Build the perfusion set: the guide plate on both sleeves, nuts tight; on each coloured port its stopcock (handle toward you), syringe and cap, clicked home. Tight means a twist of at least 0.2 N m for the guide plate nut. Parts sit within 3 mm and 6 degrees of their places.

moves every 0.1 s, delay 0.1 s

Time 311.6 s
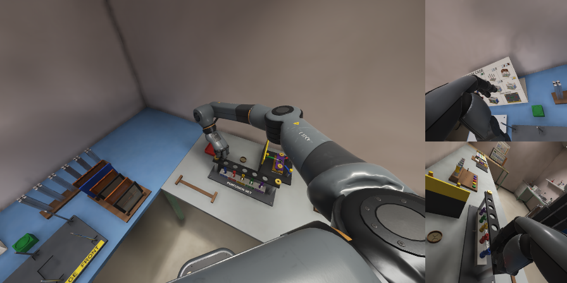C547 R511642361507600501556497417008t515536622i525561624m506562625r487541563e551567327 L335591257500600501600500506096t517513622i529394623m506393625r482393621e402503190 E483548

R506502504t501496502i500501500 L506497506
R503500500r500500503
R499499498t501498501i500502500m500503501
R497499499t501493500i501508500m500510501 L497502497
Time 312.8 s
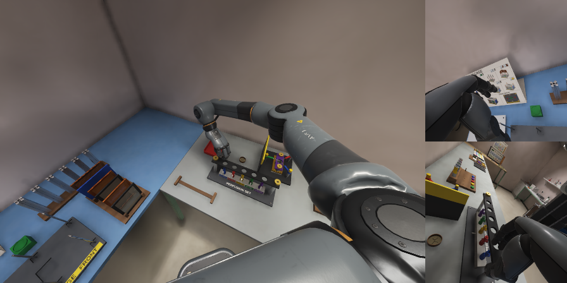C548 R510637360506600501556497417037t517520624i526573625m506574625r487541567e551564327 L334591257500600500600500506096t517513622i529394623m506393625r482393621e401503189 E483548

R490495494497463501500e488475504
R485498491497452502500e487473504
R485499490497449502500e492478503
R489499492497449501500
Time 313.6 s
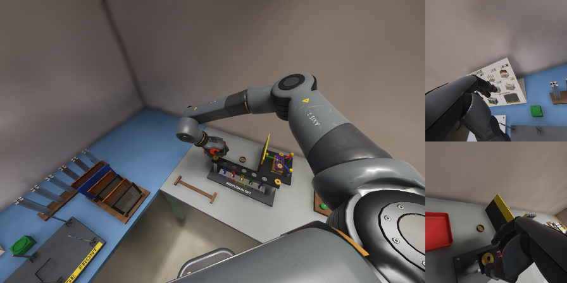C548 R502635356503600502591496542037t517520624i526573625m506574625r487541567e551544328 L334590257500600500600500506096t517513622i529394623m506393625r482393621e401503189 E483548

R500500499499450501500
R500500499499450501500
R501500499500451501500
R501500498500467500500
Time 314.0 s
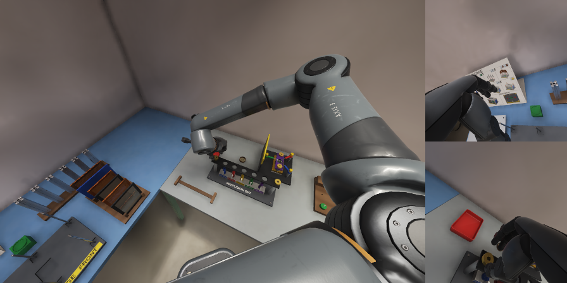C548 R502635356501600504537496593037t517520624i526573625m506574625r487541567e563535326 L334590257500600500600500506096t517513622i529394623m506393625r482393621e401503189 E483548

R501500499500487500500
hold
hold
hold
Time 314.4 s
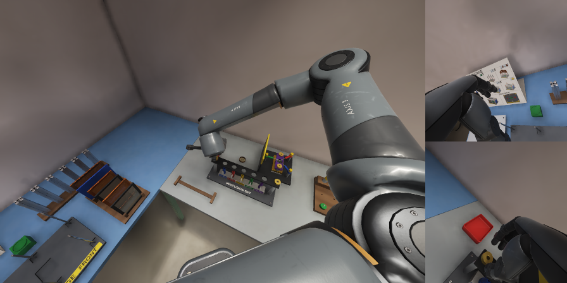C548 R502635355501600504526496597037t517520624i526573625m506574625r487541567e566534325 L334590257500600500600500506096t517513622i529394623m506393625r482393621e401503189 E483548

hold
R500507499t500503500i500498500m500499500
R499514499t501508499i500496499m500497499r500500499
R499516500t500504500i500498500m500498500
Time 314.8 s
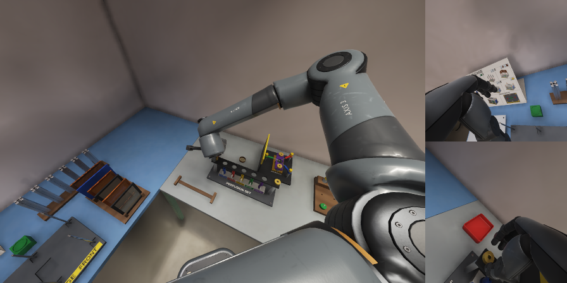C548 R502638355501600504526496596032t517523624i526571625m506572624r487541567e564536326 L334590257500600500600500506096t517513622i529394623m506393625r482393621e401503189 E483548

R499512501t500499500r500499500
R500507500i500501500r500500501
hold
hold
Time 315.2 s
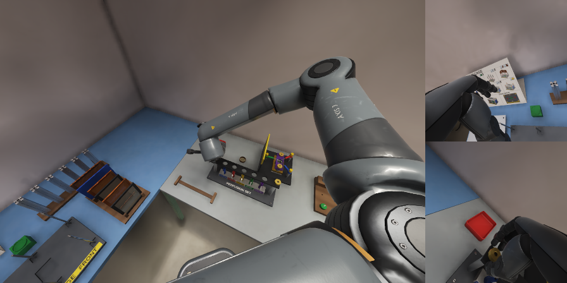C548 R502642355501600504526496596032t517522624i526571624m506572625r487540567e563538326 L334590257500600500600500506096t517513622i529394623m506393625r482393621e401503189 E483548

hold
R500500500
hold
hold
R499500500
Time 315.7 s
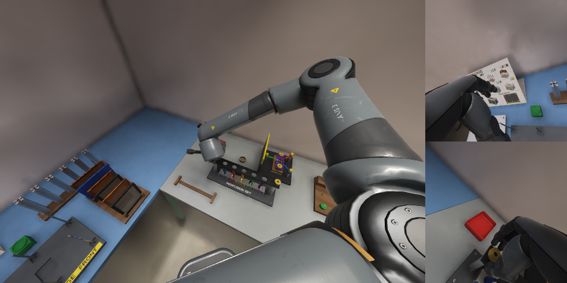C548 R502642355501600504526496596032t517522624i526571624m506572625r487541567e563538326 L334590257500600500600500506096t517513622i529394623m506393625r482393621e401503189 E483548

hold
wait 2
Rt500505500i500495500m500494500
R501499500i499490500m500490500
Rt500505500i500496500m500495500
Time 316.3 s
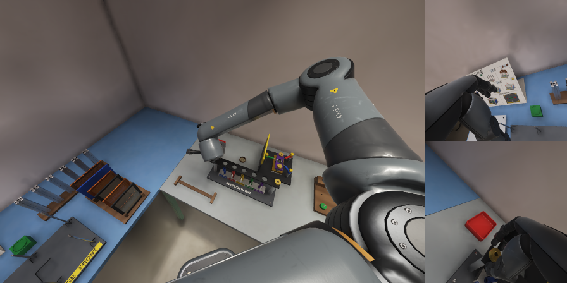C548 R502642355501600504526496596027t517525624i525569625m506568625r487541567e563538326 L334590257500600500600500506096t517513622i529394623m506393625r482393621e401503189 E483548

Rt500504500i500495500m500495500
R500500499500502500500t500504500i500499500m500500499
R500500499500506500500t501508498i500496499m500495498r500500499
R500501500500517500500t503525491i499487496m500487494r500500497
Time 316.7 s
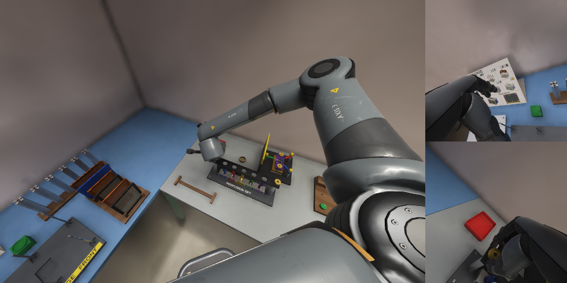C548 R502641355501600504527496596020t517528624i525564625m506564625r487541567e563538326 L334590257500600500600500506096t517513622i529394623m506393625r482393621e401503189 E483548

R500502500500529499500t505538481i498479491m500479490
R500501500500534499500t505540479i498478491m500479489r500500497
R500501501500533499500i498477491m500478490r500500497
R500501501500533499500t506538481i498478491r500500497
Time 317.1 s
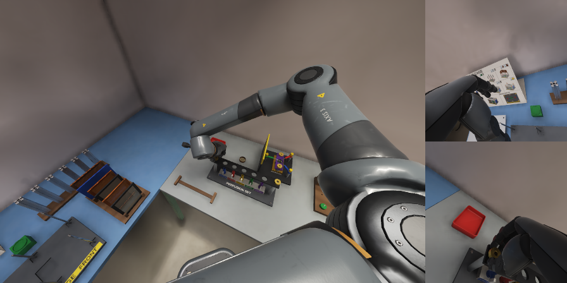C548 R502642355502600503565496576015t515531623i525563624m506563624r487541564e555544328 L334590257500600500600500506096t517513622i529394623m506393625r482393621e401503189 E483548

R500500500501531499500t508535484i498481493m500480491r500500497
R500500499501519500500t510529489i499486495m500484493r500500497
Rt512522493i499489497m500487495
R500500499500501500500t512515496i499492497m500491496r500501497
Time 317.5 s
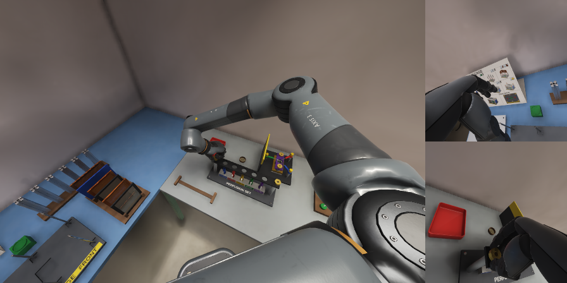C548 R502642355504600502587496550015t510530622i525562624m506563625r487541560e551548328 L334590257500600500600500506096t517513622i529394623m506393625r482393621e401503189 E483548

Rt511507499i500496499m500495498
Rt506505499i500497499m500497499
R499501501t500502500i500498500m500499500r500499501
R499501501501498501500t497501499i500499499m500501500r500499502
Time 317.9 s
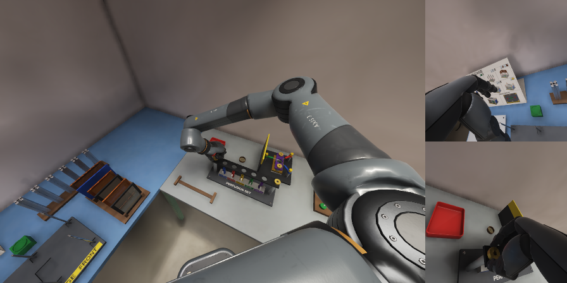C548 R502642355504600501587496549019t515528624i525565625m506563625r487542557e551548328 L334590257500600500600500506096t517513622i529394623m506393625r482393621e401503189 E483548

R499499501500489501500t497500499i500499500m500502500
R500498500500479500500t498499500i500501500m500502500
R500497500500469500500t499498500i500501500m500502500
R500498500500463501500t501495500i500505500m500505500r500500501e516480498
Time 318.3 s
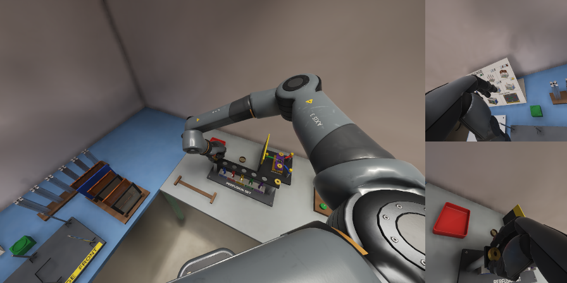C548 R502641355503600502574496567022t512527623i525566625m506566625r487541559e555544328 L334590257500600500600500506096t517513622i529394623m506393625r482393621e401503189 E483548

R501500499499461501500t503494500i501506499m500507499r500500504
R501502499499463501500t504496501i500504500m500505500r500500505
R501502499500476501500m500502500r500500505
Rt502500500
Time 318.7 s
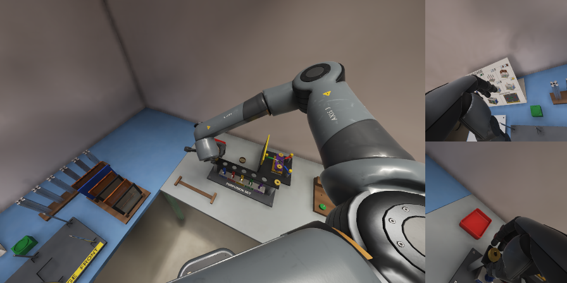C548 R502643355501600503529496596033t515522624i526571625m506572625r487540563e563539327 L334591257500600500600500506096t517513622i529394623m506393625r482393621e400503189 E483548

Rr500500502
hold
Rt501504500i500496500m500497500r500500501
Rt501509500i499494500m500491500
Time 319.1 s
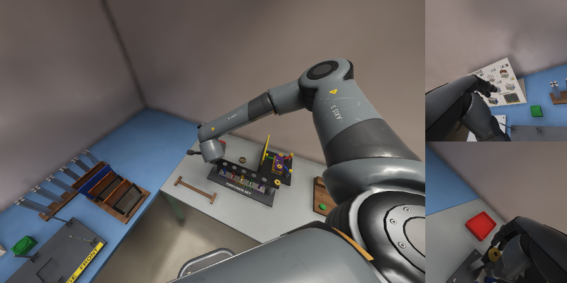C548 R502643355501600504526496597033t516522623i526571625m506572625r487540566e563539326 L334591257500600500600500506096t517513622i529394623m506393625r482393621e401503189 E483548

Rt500507500i499493500m500495500
Rt500504500i499493500m500494500
Rt500505499i500496499m500496499
R500500500500502499500t502520493i499489496m500489495r500500498
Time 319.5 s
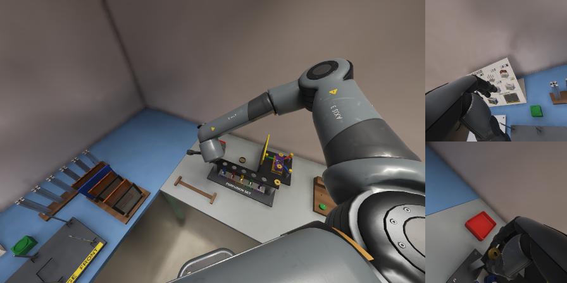C548 R502643355500600504526496596020t517528624i525564625m506565625r487540566e563539326 L334591257500600500600500506096t517513622i529394623m506393625r482393621e400503189 E483548

R500500500500506499500t504534485i499483493m500484492r500500497
R500501500500518500500t505536483i499482492m500483491
R500501501500528500500t504530488i499484495m500485494r500500497
R500501501501529499500r500500497
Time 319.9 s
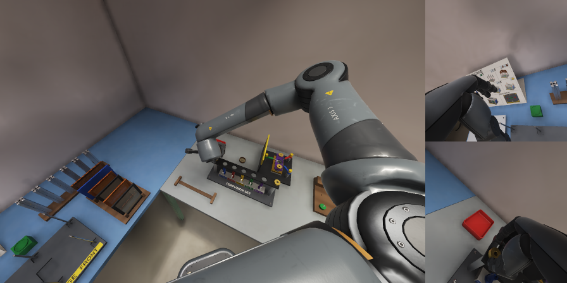C548 R502643355501600503543497590016t516531623i525563624m506564624r487540564e559542328 L334591257500600500600500506096t517513622i529394623m506393625r482393621e400503189 E483548

R500501501501526499500t505529488r500500497
R500501500500525500500i499484494r500500497
R500501500500525500500
R500501500500525500500t506527490i499486495m500486494r500501497
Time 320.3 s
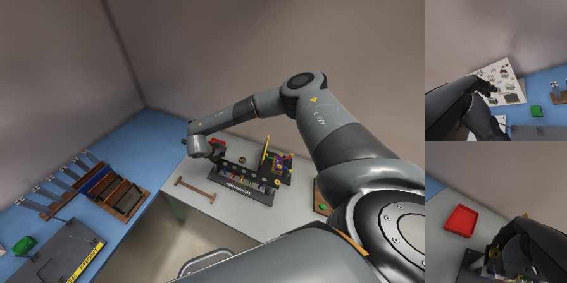C548 R502643355503600502575496566016t514530623i525563625m506564625r487541560e553547328 L334591257500600500600500506096t517513622i529394623m506393625r482393621e401503189 E483548

R500500500500522499500t508524492i499487496m500488495
R499500500500514499500t509521493i499489496m500490495
Rt510518495i499490497m500492497r500501499
Rt511515496i499491498m500494498
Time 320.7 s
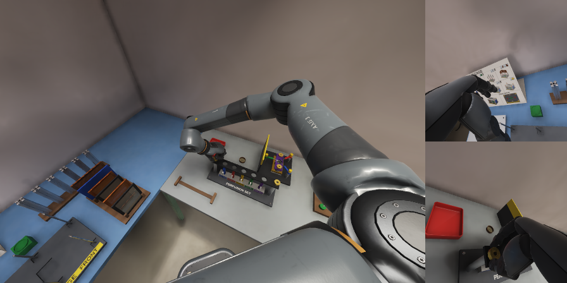C548 R502643355504600501589496545017t512530623i525564625m506562624r487542557e550550328 L334591257500600500600500506096t517513622i529394623m506393625r482393621e400503189 E483548

Rt511516496i499490497r500501499
Rt510517495i499489497
hold
R498501503501502501500
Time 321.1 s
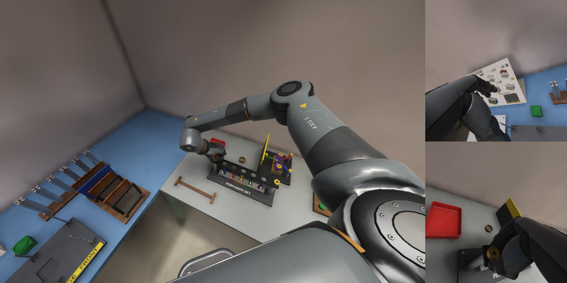C548 R502643355504600501589496544017t513530623i525565625m506561624r486543556e550550329 L334591257500600500600500506096t517513622i529394623m506393625r482393621e400503190 E483548

R498501503501509500500
R498500503501517500500t511518494i499488496
R498500504501520500500
R498500504501519500500t506516495i499488496m500495497
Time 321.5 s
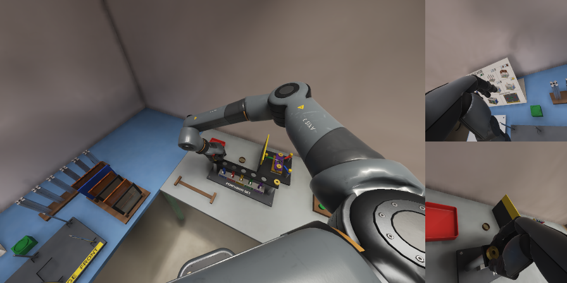C548 R502643355504600500596496529016t513530623i525566625m506559623r486543556e548553329 L334591257500600501600500506096t517513622i529394623m506393625r482393621e400503190 E483548

R498500505502511500500t506517495m500496498
R498500506t507517494
R498500505501501501500t508519494i499486496m500496498
hold
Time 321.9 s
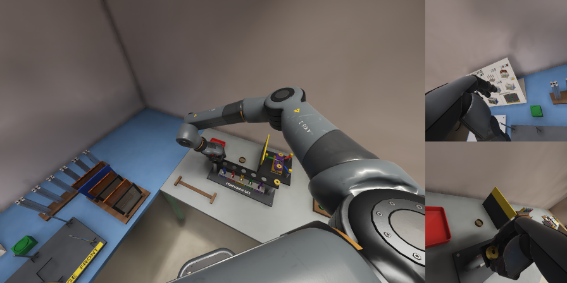C548 R502643355505600500599496516014t510531622i525566625m506558622r486543556e547554328 L334591257500600501600500506096t517513622i529394623m506393625r482393621e400503190 E483548

Rt506514496i499490497m500497498
Rt502504499i500497499m500499499
R498500505501496500500t500499500i500501500m500501500
R499498505501487501500t500498500i500501500m500501500
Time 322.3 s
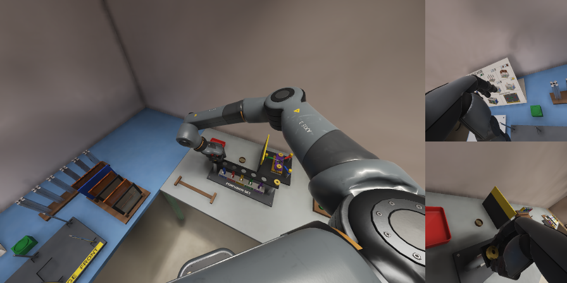C548 R502643355504600500599496516015t509531622i525567625m506559622r486543556e547555328 L334591257500600501600500506096t517513622i529394623m506393625r482393621e400503190 E483548

R499497504500477501500t501497500i500502500m500502500
R499497503500467501500t501497500i500502500m500501500
R499498502500460501500t502494500i501505500m500506500r500499502
R499499501500457501500t504494501m500509501r500499505
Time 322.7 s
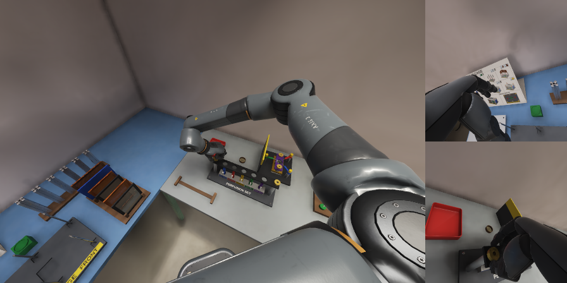C548 R502642355503600502582496558024t511527622i526570625m506564623r486542557e552548328 L334591257500600500600500506096t517513622i529394623m506393625r482393621e400503189 E483548

R499499500499457501500t505495501i500502500m500509501r500500506
R500501499499457501500m500505501r500499505
R501502499500461501500t503499500m500501500r500499505
R501501499500477500500r500499504
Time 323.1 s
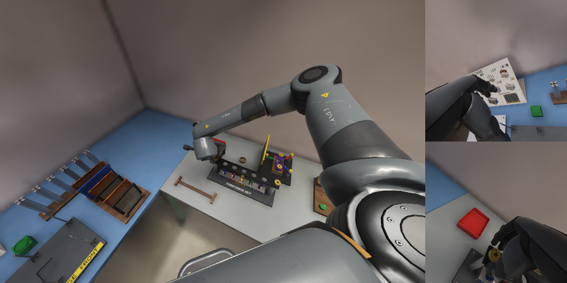C548 R502643355501600503538496592033t515522623i526572625m506572624r487541563e560541327 L334591257500600500600500506096t517513622i529394623m506393625r482393621e401503189 E483548

Rm500499500r500499503
R500500500500499500500
hold
R500500500
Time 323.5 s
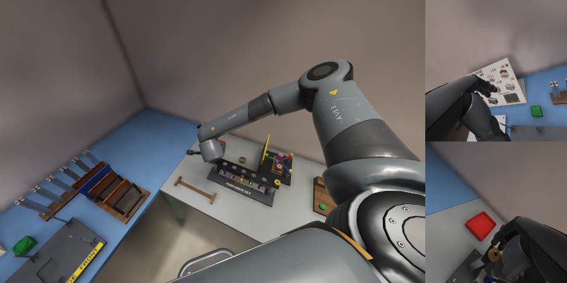C548 R502643355501600504525496597033t517522623i526572625m506572624r487540567e564539326 L334591257500600500600500506096t517513622i529394623m506393625r482393621e401503189 E483548

Rt500502500i500495499m500497500
Rt500507500i499493499m500491500
Rt500510501m500495500
R500500500500501500500t500503500i500496500m500495500
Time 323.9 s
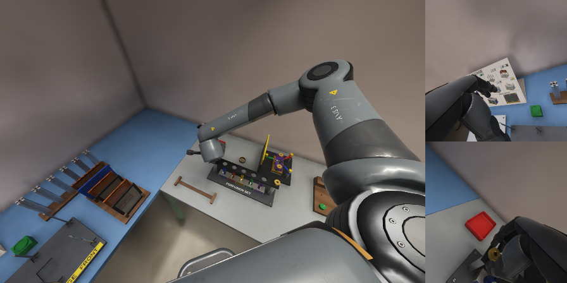C548 R502643355501600504526496597021t517528623i525566624m506566625r487540567e563539326 L334591257500600500600500506096t517513622i529394623m506393625r482393621e400503189 E483548

Ri500497500m500499500
R500501500500502500500t500502499i500501500
R500501500500507500500t502521494i499493498m500491496r500500498
R500501500500519500500t505537484i499484494m500483492r500500497
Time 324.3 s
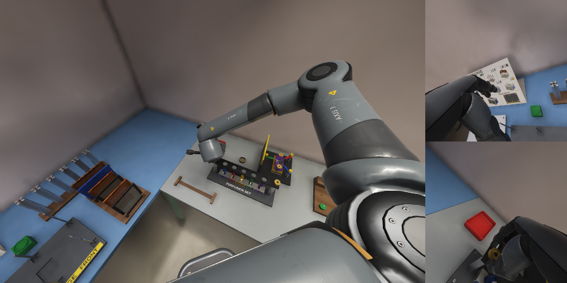C548 R502643355501600504531496595018t516530623i525565624m506565625r487540566e562540327 L334591257500600500600500506096t517513622i529394623m506393625r482393621e400503189 E483548

R500501501501529500500t507544476i498478491m500478488r500500497
R500501501501531499500t507542477r500500497
R500500501500531499500t507542477m500478489r500500497
R500500501500530500500r500500497
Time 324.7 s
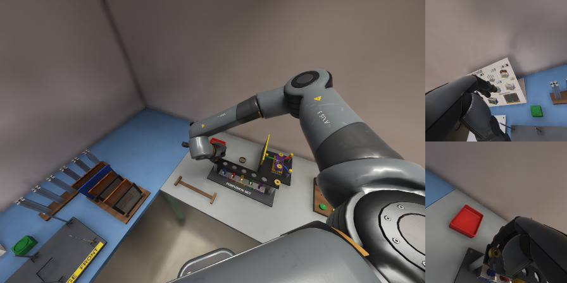C548 R502643355503600503569496573015t515532623i525564624m506564624r487540562e555546328 L334591257500600500600500506096t517513622i529394623m506393625r482393621e401503189 E483548

R500500501500527500500t508539480i498480492m500479490r500500497
R500500500500516499500t510536483i499483494m500481491r500500497
Rt512532486i499485495m500484493
R500500500501501500500t512529489i499487496m500486494r500501498
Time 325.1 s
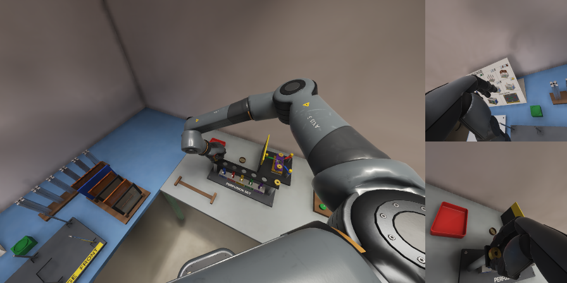C548 R502643355504600501585496553015t511532622i525564624m506564624r487540559e552549328 L334591257500600500600500506096t517513622i529394623m506393625r482393621e401503189 E483548

Rt512526490i499488496m500487494
R500500500t512524491i499489496m500488495r500501499
Rt508517495i499492498m500492497
R500500501t501505499i500497499m500498499
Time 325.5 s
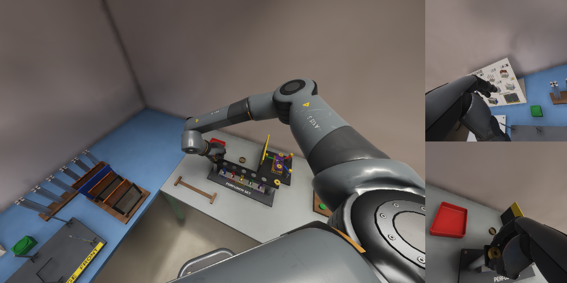C548 R502643355503600502584496553017t513531623i525565624m506564624r487541557e552550328 L334591257500600500600500506096t517513622i529394623m506393625r482393621e400503189 E483548

R500500501500497500500t499500500i500499500m500501500r500499501
R500499500500488500500t499499500i500501500m500501500
R500497500500478500500t499499499i500502500m500502500
R501497499500470501500t499498500i500502500m500502500
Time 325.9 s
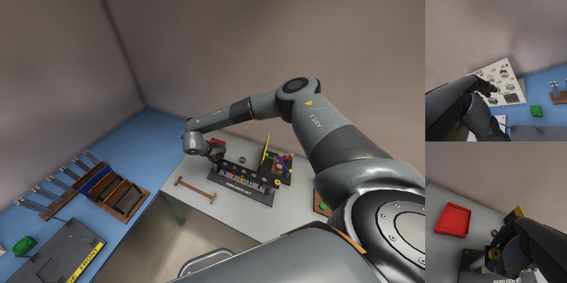C548 R502643355503600502574496567021t512528623i525566624m506566625r487540558e554547328 L334591257500600500600500506096t517513622i529394623m506393625r482393621e401503189 E483548

R501499499500466501500t501493500i501506500m500506500r500500502
R501501499500464501500t503492500m500507500r500500505e518482496
R501502499500467500500t504495500i500503500m500504500r500499506
R500501499499481500500m500499500r500500505
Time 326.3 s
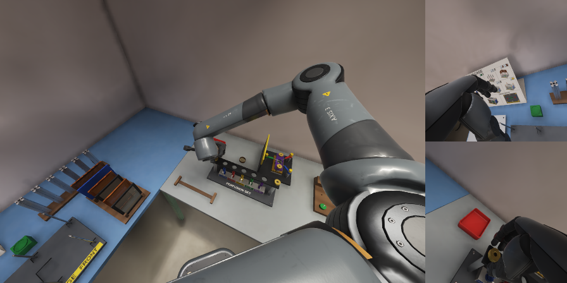C548 R502642355501600504531496595034t515521623i526572624m506573625r487540563e562539327 L334590257500600500600500506096t517513622i529394623m506393625r482393621e401503189 E483548

R500500500m500499500r500500504
R500500501500499500500m500499500
Rt501501500
hold
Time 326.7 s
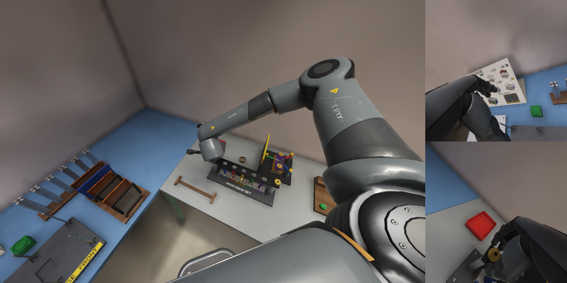C548 R502642355501600504525496597033t516522623i526572624m506572625r487540566e563538326 L334590257500600500600500506096t517513622i529394623m506393625r482393621e401503189 E483548

Rt501502500i500498500m500497500
Rt500504500i500496500m500495500
R500500500500501500500m500495500
Rt500503500i500496500m500495500
Rt500503500i500496500m500495500
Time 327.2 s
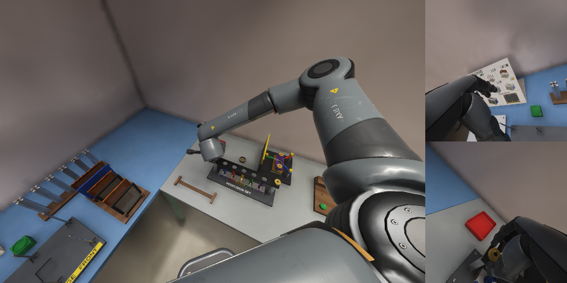C548 R502642355501600504526496596025t517525623i525568624m506567625r487540566e563538326 L334590257500600500600500506096t517513622i529394623m506393625r482393621e401503189 E483548

R500500500500502500500t500503500i500496500m500498500
R500500500500506500500t500503500i500496500m500500499
R500500499500514500500t500503500i500496500
R500500499500521500500t501505499i500498500m500495499
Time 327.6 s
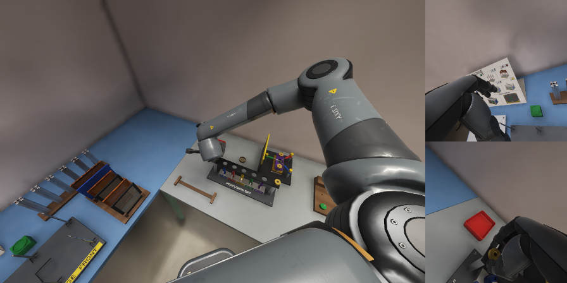C548 R502642355501600503533496594020t517527623i525564625m506565624r487540566e561539327 L334590257500600500600500506096t517513622i529394623m506393625r482393621e401503189 E483548

R500500500500523500500t502516495i499493497m500490497r500500498
R500500500500521499500t502521493i499490496m500487495r500500497
R500499500501513499500m500489496r500500497
R500499499t502520493i499489496m500488495r500500497
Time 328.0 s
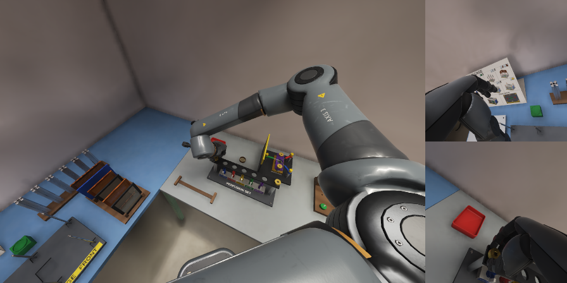C548 R502642355503600503560496580017t516530623i525563624m506563624r487540564e556543328 L334590257500600500600500506096t517513622i529394623m506393625r482393621e401503189 E483548

Rt503521493i499489497r500500497
Rm500487495r500500497
R500499500500503500500t504525491i499487496m500485494r500500497
R500500500500516500500t504526490i499485495r500501497
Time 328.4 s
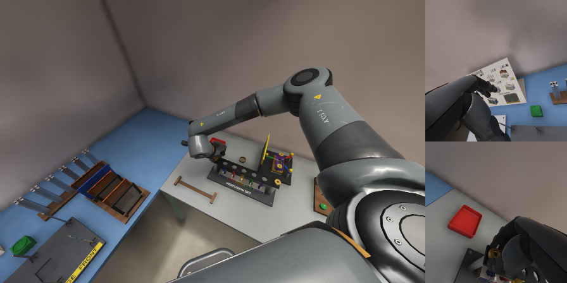C548 R502642355503600503561496579016t516530623i525563624m506563624r487540561e556543328 L334590257500600500600500506096t517513622i529394623m506393625r482393621e401503189 E483548

R500500500500529500500t504528489m500484493
R499500500500534500500t504529488r500501498
R499500500500534499500r500501499
R499500500501534499500r500501499
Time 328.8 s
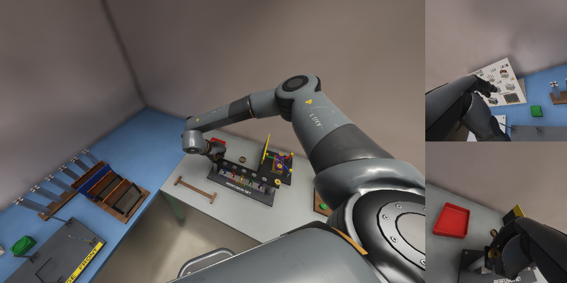C548 R502642355503600501588496547016t517531623i525563624m506563625r487541557e550550328 L334590257500600500600500506096t517513622i529394623m506393625r482393621e401503189 E483548

R499500500501532500500
R499501499500519500500
hold
Rt503527489i499484494r500501499
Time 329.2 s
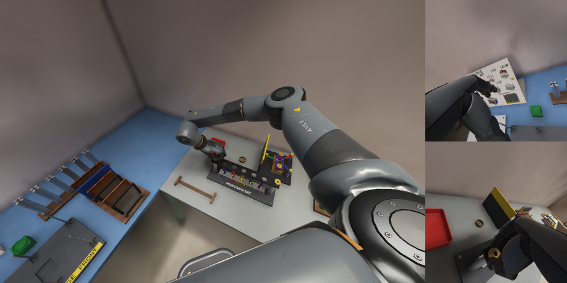C548 R502642355504600500599496512016t517531623i525563625m506563625r487542557e547554328 L334590257500600500600500506096t517513622i529394623m506393625r482393621e401503189 E483548

hold
hold
R499500499
hold
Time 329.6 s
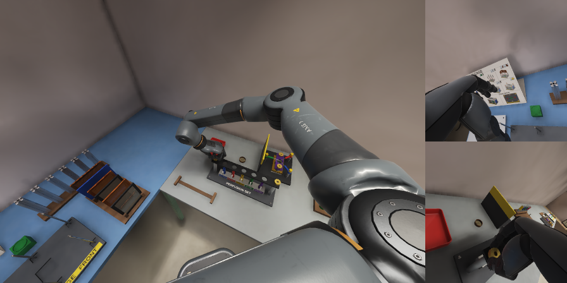C548 R502642356504600500599496512016t517531623i525563625m506563625r486543556e547554328 L334590257500600500600500506096t517513622i529394623m506393625r482393621e401503189 E483548

hold
hold
R499500499501514500500
R499500499501528500500
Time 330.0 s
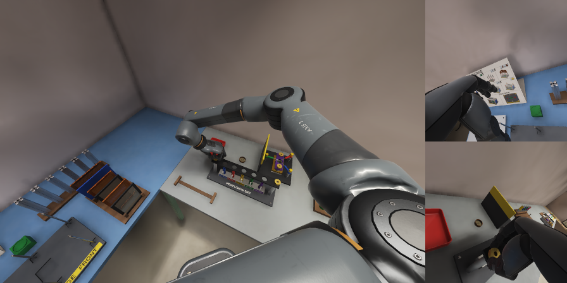C548 R502642356504600500599496512016t517531623i525563625m506563625r486543556e547554328 L334590257500600500600500506096t517513622i529394623m506393625r482393621e401503189 E483548

R499500499500534500500
R499500499500534500500
R499500499500534500500
R499500499500532500500
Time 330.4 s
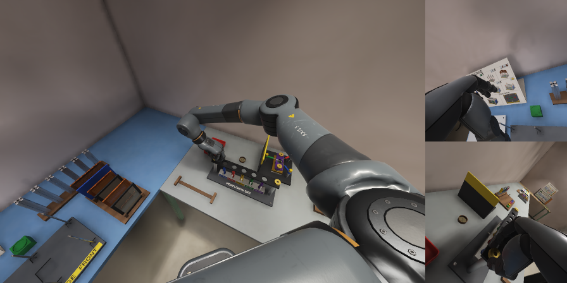C548 R502642356504600498591496460016t517531623i525563625m506563625r486543556e544561326 L334590257500600500600500506096t517513622i529394623m506393625r482393621e401503189 E483548

R498500499500520500500
hold
hold
R498500498501514500500
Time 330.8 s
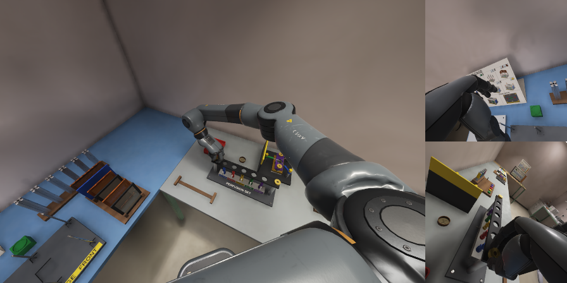C548 R502642356503600497579495438016t517531623i525563624m506563625r486543556e544564326 L334590257500600500600500506096t517513622i529394623m506393625r482393621e401503189 E483548

R498500498501529500500
R498500498500534500500
R498499498500534500500
R498499498501535500500
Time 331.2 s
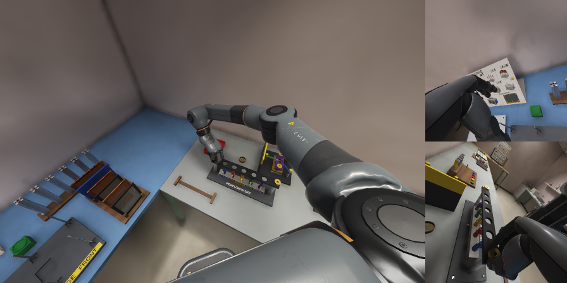C548 R503642355502600496548495413016t516530623i525563624m506563625r486543556e547568325 L334590256500600500600500506096t517513622i529394623m506393625r482393621e400503189 E483548

R498500498501533500500
R498499498500521500500t508529489
Rt508526491m500491496
R500500500t509528490
